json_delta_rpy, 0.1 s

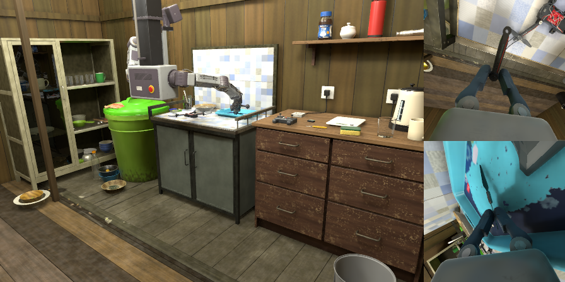R 588 -256 729, 55 47 -69, -41 -57 -72, 0. L 289 202 888, 0 0 -100, 0 -100 0, 14. Base. Camera -1394 -1493 1200, 77 57 -28, 59 -81 -3

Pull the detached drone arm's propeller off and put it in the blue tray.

{"left": {"grip": 0.00}}
